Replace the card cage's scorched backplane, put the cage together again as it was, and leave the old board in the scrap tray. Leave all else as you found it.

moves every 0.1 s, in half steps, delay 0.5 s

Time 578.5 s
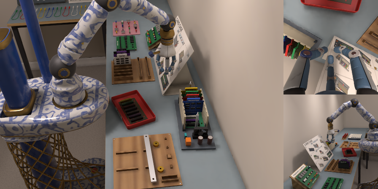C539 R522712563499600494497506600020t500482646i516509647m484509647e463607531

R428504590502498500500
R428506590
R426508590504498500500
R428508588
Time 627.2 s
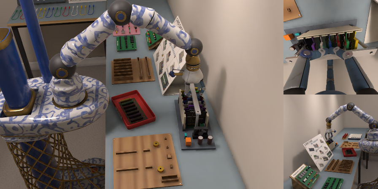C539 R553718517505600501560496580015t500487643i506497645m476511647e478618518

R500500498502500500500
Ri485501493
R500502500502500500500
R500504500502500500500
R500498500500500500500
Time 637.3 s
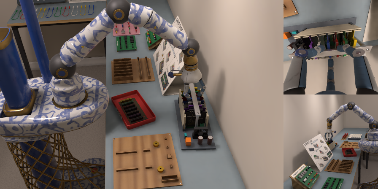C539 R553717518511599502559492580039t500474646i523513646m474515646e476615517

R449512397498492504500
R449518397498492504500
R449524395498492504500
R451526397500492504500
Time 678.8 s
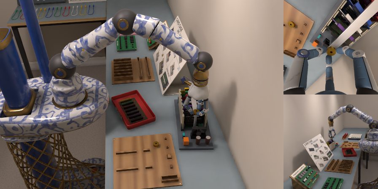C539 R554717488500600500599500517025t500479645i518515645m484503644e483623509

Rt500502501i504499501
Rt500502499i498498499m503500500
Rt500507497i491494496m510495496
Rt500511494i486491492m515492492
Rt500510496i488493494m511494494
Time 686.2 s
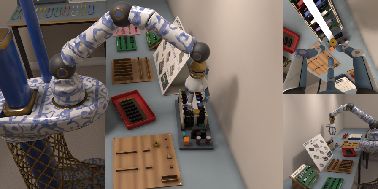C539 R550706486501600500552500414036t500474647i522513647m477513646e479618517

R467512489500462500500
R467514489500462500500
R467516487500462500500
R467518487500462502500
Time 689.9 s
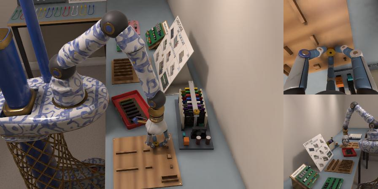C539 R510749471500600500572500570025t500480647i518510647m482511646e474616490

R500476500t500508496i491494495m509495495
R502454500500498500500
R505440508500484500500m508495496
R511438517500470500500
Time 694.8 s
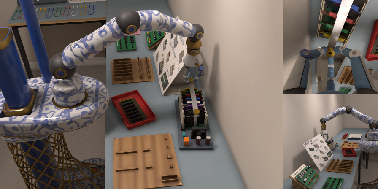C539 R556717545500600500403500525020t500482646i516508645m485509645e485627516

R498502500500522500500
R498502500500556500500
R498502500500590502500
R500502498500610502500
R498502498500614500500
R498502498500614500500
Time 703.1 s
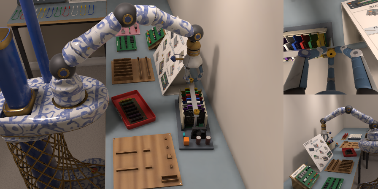C539 R555717545500600500544500590026t500479646i518510645m482512645e482625526

R500498500502392500500t500499500i501500500
R498500502502390500500
R500500500500396500500t500502500i500500501m499499501
R500500500500432500500t500504500i498499501m501498501
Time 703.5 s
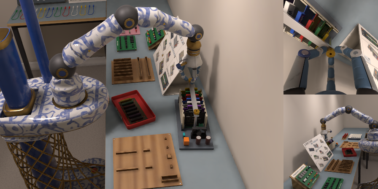C539 R556717545500600500466500594026t500479646i518510645m482512645e484626521

R500500500500472500500t500501501m501498501
R498500500500500500500t500498500i497498500m503498500
R498500502500520500500t500504498i495497498m504497498
R500500500500558500500t500510496i490495495m509495495
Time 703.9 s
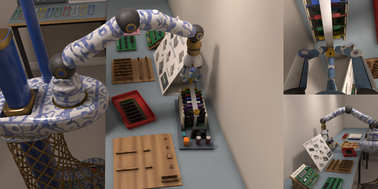C539 R555717545500600500410500543027t500479646i519510645m483512645e485627516

R500500500500594500500e492492525
R500500500500610500500t500509496i490496495m508494496
R500498500500614500500t500510496i489495494m509492495
R500498500500616500500t500511495i487494493m511491494
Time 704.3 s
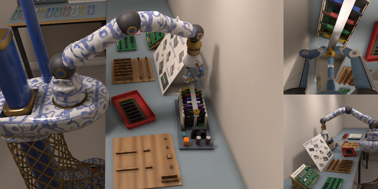C539 R555717545500600500403500525024t500479647i516509646m483510646e485627516

R498500500498616500500i487493493m512491493
R498498500498614500500
R500498498500614500500
R500498498500614500500
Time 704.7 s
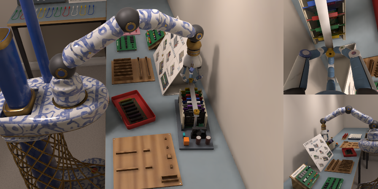C539 R556718545500600500439500579020t500481646i515508645m485510645e484626521

R498498498500616500500
R498500498500616502500
R498500496500616500500
R498498496498614500500
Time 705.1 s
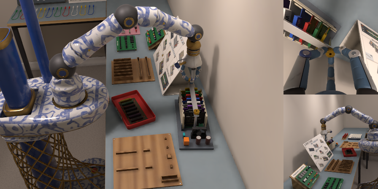C539 R556718545500600500517500599019t500482646i515508645m485510645e482625526

R498498496498608500500
R498500498500570500500i486493492m511489493
R498498498500528500500
hold
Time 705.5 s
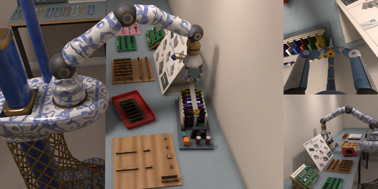C539 R556718545500600500584500554019t500483645i515508645m485511645e481625531

hold
R498498496500502500500t500507497i489495495m508492495
R498500496500500500500t500502499i496498498m503497498
R498498496500480500500t500499500i501500500m499500500
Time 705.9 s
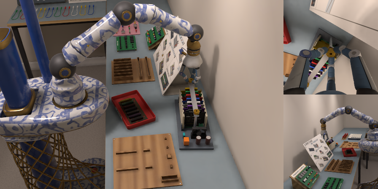C539 R556718545501600500600499495019t500483645i516508645m485511645e480626534

R498500498500454502500t500499500i501501500m499501500
R498500498500424502500t500499500i501500500m498501500
R498500500500402500500t500499500
R498498500502392500500
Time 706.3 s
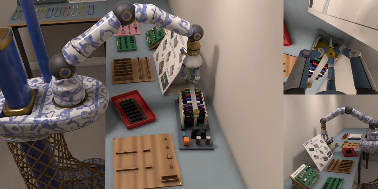C539 R556717545501600500600499493020t500482646i516508646m485511645e480626534

R500498500502390500500i500499499e504498482
R500500500500390500500
R500500502500388500500
R500498500500390500500m501500500
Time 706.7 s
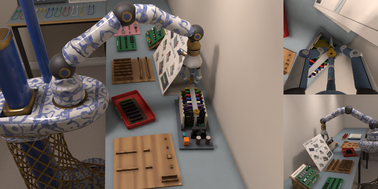C539 R556717545500600500595500532025t500480646i518510646m483512646e481625531

R500498498500390500500
R500500500500390500500t500499500i501501501m500499500
R500500502502390500500
R500500500502390500500t500499500
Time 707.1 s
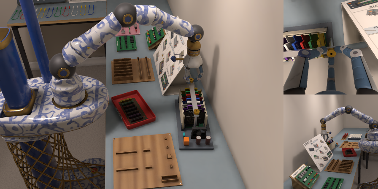C539 R555718545500600500544500590026t500480646i518509645m482512646e482625527

R500498500500390500500t500499500m499500500
R500500500500390500500t500498500i501501500
R500500500500398500500t500501501i498500501m500499501
R500500500502432500500t500504501i496499501m502498501
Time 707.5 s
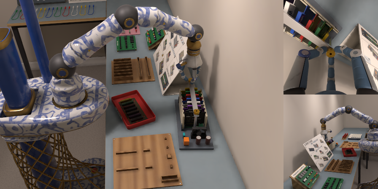C539 R556717545500600500467500594026t500479646i519510646m482512646e484626522

R498498500502472500500i496498500
R498500500500500498500t500502499i497498499m502498499
R500500500500520498500t500506497i493495496m507496496
R500500500500558500500t500509496i490494495m510494495
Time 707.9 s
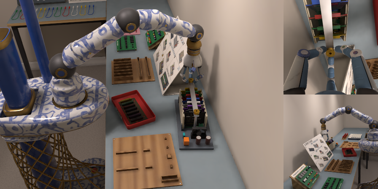C539 R556718545499600500410500543028t500478646i519510646m481512646e485627517

R500500500500594502500t500509496i489494494
R500498500500612502500t500509496i489494494m510493495
R500498498498614500500t500510495i487493493m511492494
R498498498498614500500t500512494i486492492m512491493
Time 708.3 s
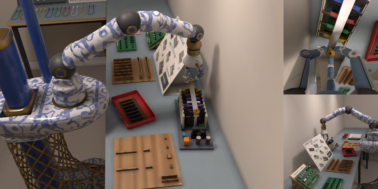C539 R555718545500600500403500525022t500480647i516509647m484510646e485627516

R498498498500614500500m513490493
R498498498500616500500
R498498498500616500500t500511495
R498498498498616502500
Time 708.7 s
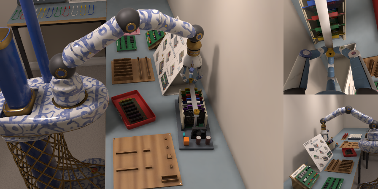C539 R556718545500600500439499579020t500482646i515509646m485510645e484626521

R498498498498614502500
R498500498500616500500
R498498496500616500500m513489492
R498498496500614500500e491502531
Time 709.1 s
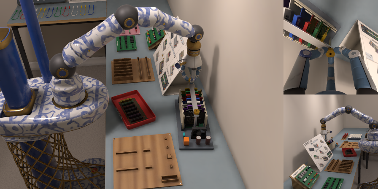C539 R556718545500600500517500599019t500482646i514509646m485510646e482625526

R498500498498606500500
R496498498498570500500
hold
Ri485491491m511488492
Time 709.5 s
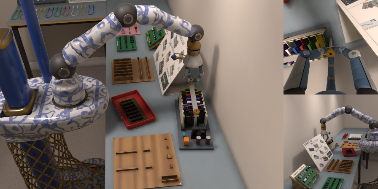C539 R556718545500600501584499554019t500483646i515509646m485510646e481626531

hold
R498498500500500500500
hold
hold
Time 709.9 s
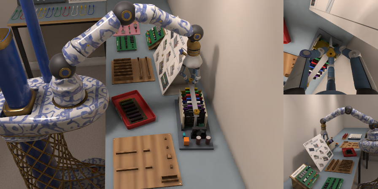C539 R556718545500600500600500495019t500483646i515509646m486510645e480626535

hold
R498498500500500500500
hold
hold
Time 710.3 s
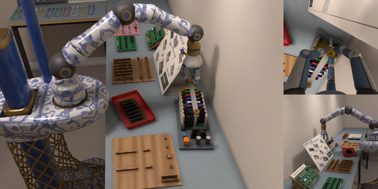C539 R556718545501600500600499494019t500482646i515509646m486510645e480626535

hold
Ri487491493m512490493
R498498498500500500500t500505498i493496497m505494497
R496498498t500499500i499500500m500499500
R496498498500480502500i501500500m499500500
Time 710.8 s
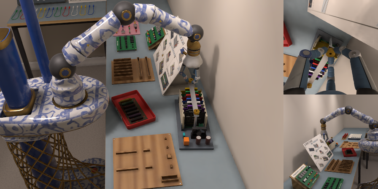C539 R556718545501600500600499493019t500482646i515509646m485510645e480626535

R496500498500454502500t500498500i501501500m499500500
R498500498500424502500t500498500i501500499m498500500
R498500500500402500500t500498500i501499499
R500500500502392500500
R500500500502390500500
R500498500500390500500m500501499
R500498500500390500500
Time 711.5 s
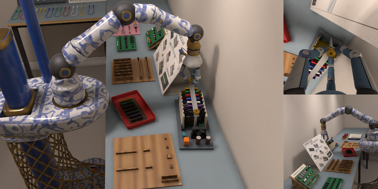C539 R556718545500600500599500514024t500480646i517512647m484510646e481626533

R500498500500390500500
R500500500500390500500m501500500
R500500502500390500500
R500500502502390500500t500499500i501500500m500500501
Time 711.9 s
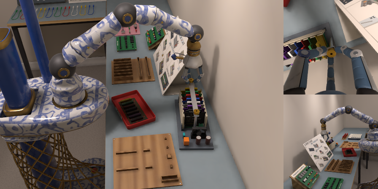C539 R556718545500600500561500579027t500479646i518511646m482511646e482625528

R500500500502390500500
R498498498500390500500m499500500
R498498500500390500500t500499500i501501500m499500500
R500498500500396500500t500502501i499499501m501498501e503504484
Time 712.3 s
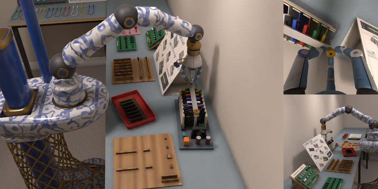C539 R556718545500600500486500599027t500479646i518511646m482511645e483626523

R500500500502432500500t500504501i497498501m503498501
R500500502500472500500t500504500m504498500
R500500500500500500500i497498498m504498498
R500500500500520500500t500506497i493496496m508495496
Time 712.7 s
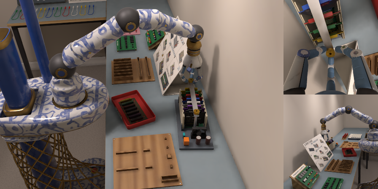C539 R555717545500600500420500560028t500478646i519511646m481511646e485627518

R500500500500558500500i495497497m506496496
R498500500500594500500t500507497i494497497m508495496
R498500498500612500500t500508496i492496496m509494495
R498498498500614500500t500509496i491495496m510492495
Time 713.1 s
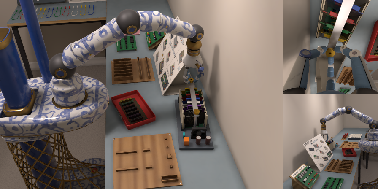C539 R556718545500600500403500523023t500480647i517510647m483510647e485627517

R498498498498616500500t500510496i490494495m512491494
R498498498498616500500t500511495i488493494m514490492
R498498498500614502500i488493493m515490491
R498500498500614502500
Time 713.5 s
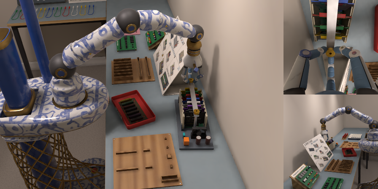C539 R556718545500600500424500565021t500481646i515508645m484510646e484626520

R498500498500616500500
R498498498498616500500
R498498498498616500500
R498498498500616500500
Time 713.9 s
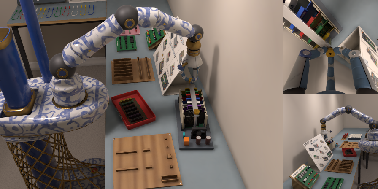C539 R556718545500600500496500600020t500482646i514509645m484510646e483625525

R496498498500616500500
R496498498500608500500
R498498498500570500500
Ri487492493m513488492
